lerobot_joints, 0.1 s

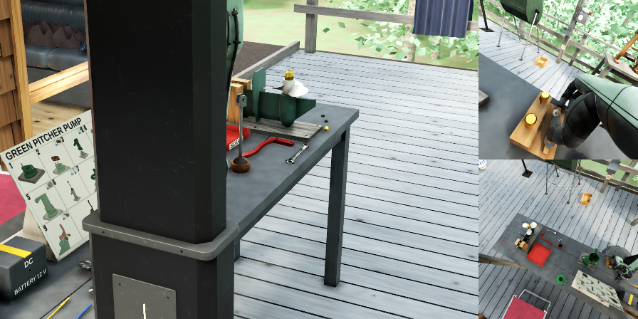R joints -67 1 71 -28 -100 158, 306 210 790, 24 2 -97, 10 -99 0, 15, tips 23 32 129, 23 80 131, 8 52 90, -13 48 80. Torso joints 843. Base. Camera -1165 -638 1761, 84 39 -38, 43 -91 1
{"j1.pos": -66.9, "j2.pos": 0.7, "j3.pos": 70.8, "j4.pos": -27.9, "j5.pos": -99.7, "j6.pos": 157.9, "grip.pos": 13, "thumb_x.pos": 22.6, "thumb_y.pos": 32.3, "thumb_z.pos": 129.0, "index_x.pos": 23.3, "index_y.pos": 80.2, "index_z.pos": 130.7, "middle_x.pos": 8.0, "middle_y.pos": 52.3, "middle_z.pos": 90.0, "ring_x.pos": -13.4, "ring_y.pos": 48.2, "ring_z.pos": 79.8, "t1.pos": 842.9, "forward.pos": 0.0, "left.pos": 0.0, "turn_left.pos": 0.0}

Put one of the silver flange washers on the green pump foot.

{"j1.pos": -66.5, "j2.pos": 1.2, "j3.pos": 69.4, "j4.pos": -28.0, "j5.pos": -98.6, "j6.pos": 158.1, "grip.pos": 13, "thumb_x.pos": 22.6, "thumb_y.pos": 32.2, "thumb_z.pos": 129.0, "index_x.pos": 23.0, "index_y.pos": 80.5, "index_z.pos": 129.9, "middle_x.pos": 8.7, "middle_y.pos": 52.4, "middle_z.pos": 89.8, "ring_x.pos": -13.4, "ring_y.pos": 47.5, "ring_z.pos": 79.8, "t1.pos": 842.8, "forward.pos": -0.1, "left.pos": 0.0, "turn_left.pos": 0.0}
